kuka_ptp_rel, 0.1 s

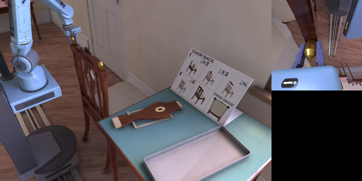R joints 40 8 58 133 -23 51 -82, 365 78 982, 0 -1 -100, -100 -7 0, 28. Torso joints 473. Base. Camera -68 -1270 1645, 45 64 -62, 81 -58 0

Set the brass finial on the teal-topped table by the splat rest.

PTP_REL {A1 2.59, A2 0.57, A3 2.55, A4 0.03, A5 -1.01, A6 0.15, A7 -10.39}
GRIP(0.0)
